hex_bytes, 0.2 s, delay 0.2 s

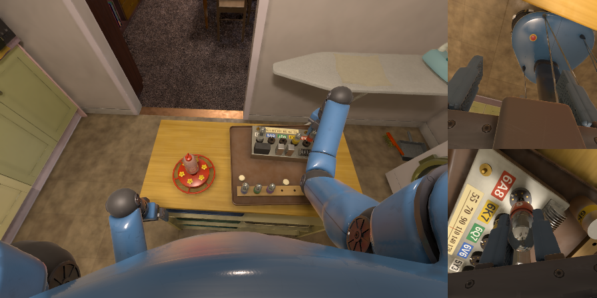R 397 697 478, 0 100 -1, 63 0 -78, 27. L -261 719 125, 0 100 0, 100 0 10, 94. Base. Camera 835, 0 87 50, 100 0 0

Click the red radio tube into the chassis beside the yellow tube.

800800800800800800FE9800800800800800800000800800800
